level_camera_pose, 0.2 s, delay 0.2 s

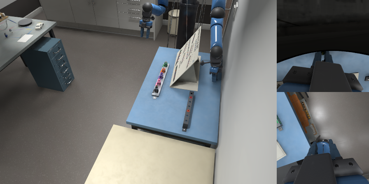R 14 879 1520, -12 97 -21, -87 0 49, 40. L 500 1001 1101, 14 99 -9, -54 1 -84, 14. Base. Camera 1067, -3 71 71, 100 4 0
R504720630488597479413500549040 L625750525514599491446501416014 B500500500

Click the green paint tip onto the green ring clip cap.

L625748526514599491445501417001
